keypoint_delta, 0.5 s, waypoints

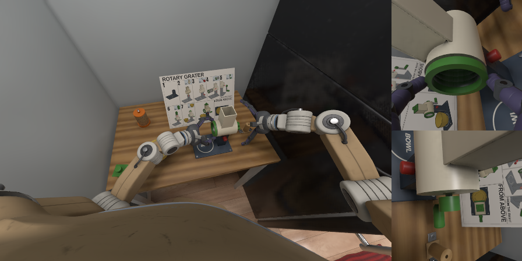R 213 490 393, -51 67 53, -5 -64 76, 126, tips 0 -101 127, 0 101 129. L 78 503 365, 77 36 53, 15 71 -69, 72, tips 0 44 146, 0 -44 147. Base. Camera 660, 0 82 58, 100 0 0

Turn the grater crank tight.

R544465490444441592621458541t500500500i500501499 L500500501498490508503510488t500484498i500522497 B500500500
